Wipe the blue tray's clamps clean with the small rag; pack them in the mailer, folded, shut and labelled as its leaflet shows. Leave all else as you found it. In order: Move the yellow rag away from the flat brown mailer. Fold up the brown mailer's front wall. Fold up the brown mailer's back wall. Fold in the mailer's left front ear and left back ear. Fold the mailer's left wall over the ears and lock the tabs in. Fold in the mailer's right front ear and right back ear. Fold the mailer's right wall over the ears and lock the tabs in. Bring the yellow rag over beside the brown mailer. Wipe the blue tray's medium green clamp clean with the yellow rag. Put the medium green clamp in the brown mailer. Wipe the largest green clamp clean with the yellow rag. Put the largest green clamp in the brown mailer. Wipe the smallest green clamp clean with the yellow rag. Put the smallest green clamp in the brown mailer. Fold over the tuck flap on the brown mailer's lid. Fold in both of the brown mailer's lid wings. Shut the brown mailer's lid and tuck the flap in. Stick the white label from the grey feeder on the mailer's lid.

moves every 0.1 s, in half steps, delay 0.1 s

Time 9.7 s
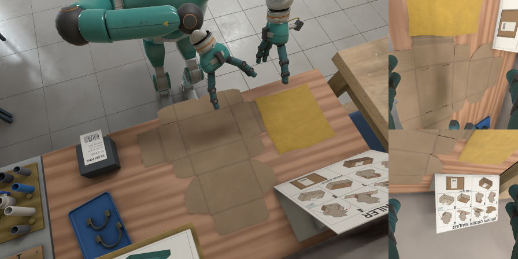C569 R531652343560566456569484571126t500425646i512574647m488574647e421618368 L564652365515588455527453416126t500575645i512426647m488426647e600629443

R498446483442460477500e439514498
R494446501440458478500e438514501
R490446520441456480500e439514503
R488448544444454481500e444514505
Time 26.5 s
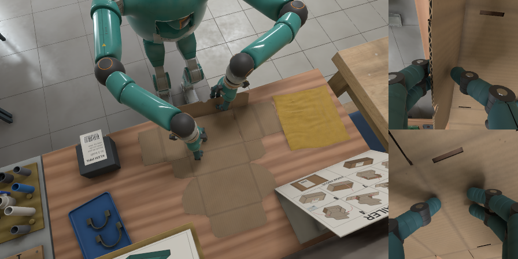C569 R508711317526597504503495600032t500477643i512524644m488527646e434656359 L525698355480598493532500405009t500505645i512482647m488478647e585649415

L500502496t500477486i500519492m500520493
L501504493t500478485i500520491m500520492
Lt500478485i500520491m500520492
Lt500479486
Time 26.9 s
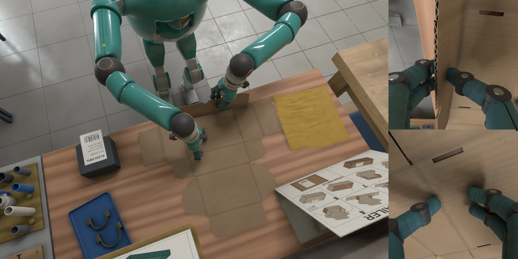C569 R508711317526597504503495600032t500477643i512524644m488527646e434656359 L525698355480598493532500405000t500499642i512486646m488483645e585649415

hold
hold
R498494496i500504503
R494482492501502502500t500493502i500505503m500502501
R490458476504516494500t500493501i500506501m500505500
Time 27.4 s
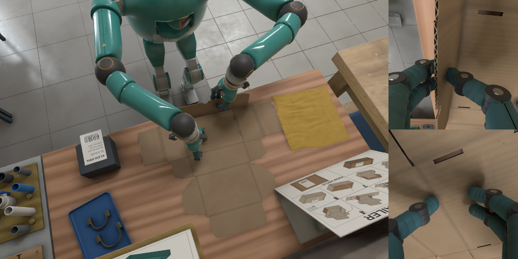C569 R508709316525597504504495600038t500472645i512527647m488527646e435655359 L525698354480598493532500405000t500498642i512486646m488483645e585649415

R483436457505530488500t500494500i500506500m500506500
R479424443506536486500t500496500
R480428441506538486500
R483442452505532487500
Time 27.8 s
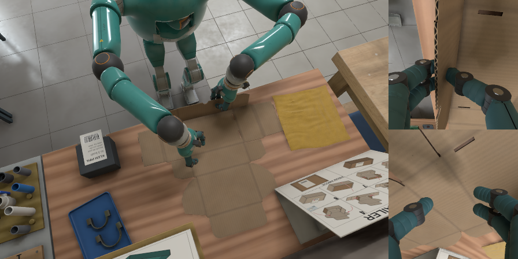C569 R504694305535594501528488595049t500466645i512533647m488533646e435649360 L525698354480598493532500405000t500498642i512486646m488483645e585649415

R488456466505524491500
R493478481502514495500
R502494495
R499502498500500500500
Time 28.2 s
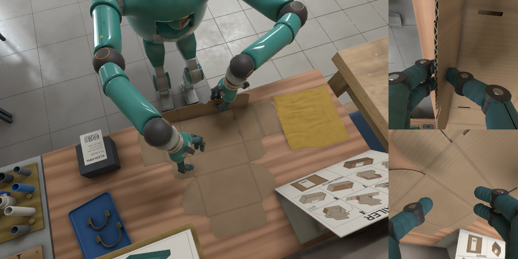C569 R502688300539592498538485591050t500466645i512533647m488533646e437646361 L525698354480598493532500405000t500498642i512486646m488483645e585649415

hold
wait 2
Lt500480487i500521491
R502502499
R501502497
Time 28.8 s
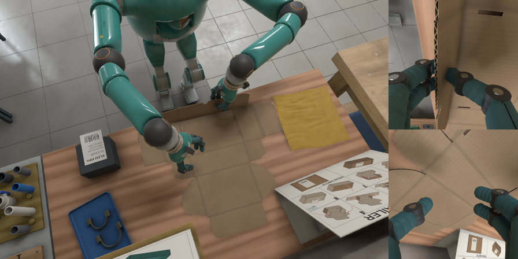C569 R502688300539592498538485591050t500466645i512533647m488533646e437646361 L525698354480598493532500405000t500498642i512486646m488483645e585649415

hold
hold
hold
B497498502
B488491508
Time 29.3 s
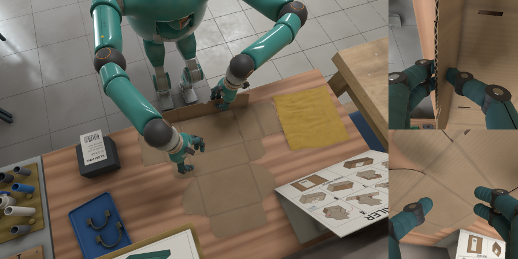C569 R502688300539592499538485591050t500466645i512533647m488533646e437646361 L525699355480598493532500405000t500498643i512486646m488483645e584649415

B477482516
B469476521
Lt500481487i500520490m500521490 B467474523
B470476521
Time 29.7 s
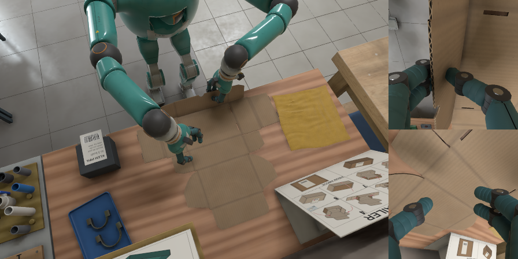C569 R500688309539592501533485593050t500466645i512533647m488533646e433646366 L520699365481598492536500407000t500498643i512486646m488483646e578649426

B478482516
B489492507
hold
hold
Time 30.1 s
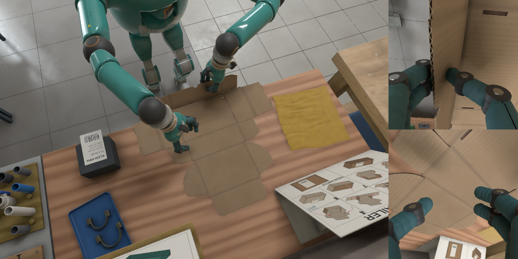C569 R498688316539592502530485594050t500466645i512533647m488533646e428646371 L516698373481598491540499408000t500498643i512486646m488483646e570649438

hold
R498500501
hold
hold
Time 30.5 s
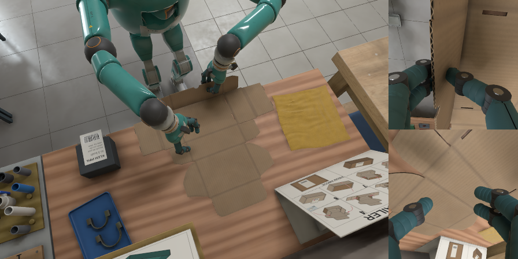C569 R499688316539592502530485594050t500466645i512533647m488533646e429646371 L516699372481598491540500408000t500498642i512486646m488483646e571649438

R497494495500506496500 L497478504
R492486488500514491500 L491456509500502500500
R488480484501520488500 L487440511
R487482482505526488500 L487440511
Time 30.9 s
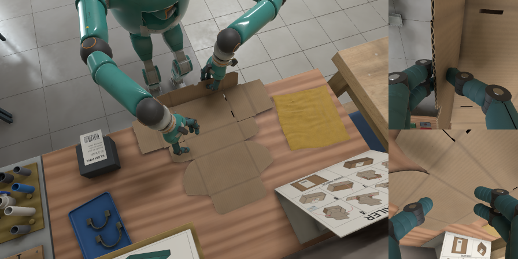C569 R498686314543590499536484592050t500466645i512533647m488533646e425646370 L515693374481598492539500408000t500499643i512486646m488484645e570647438

R489490483512528488500 L494458505
R492500484517528489500 L496478502
R493506481520528490500 L500488500
R495506485520528490500 L500492500500502500500
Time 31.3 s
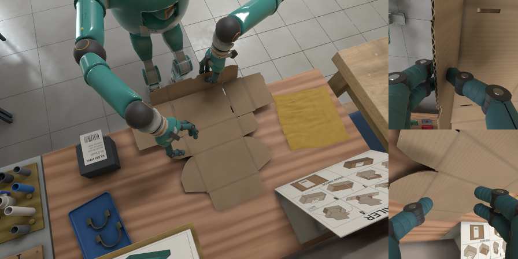C569 R496685310551586498554470578050t500466645i512533647m488533646e421647369 L514684375481598492539500408000t500499643i512486646m488484645e569642438

R495506485520530490500 L500492500
R494504483520530490500 L500492500
R494504483520528490500 L500492500
R495506485519528489500 L500492500
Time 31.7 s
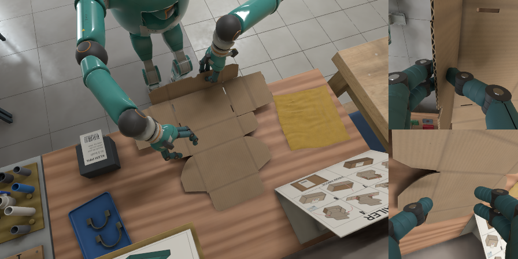C569 R494685306556583499567455559050t500466645i512533647m488533646e421649369 L514683375481598492538500408000t500499643i512486646m488484645e569642438

R495506485519528489500 L500492500
R492506484522528489500 L500492500
R493504486522528489500 L500492500
R495504485520528490500 L500494500
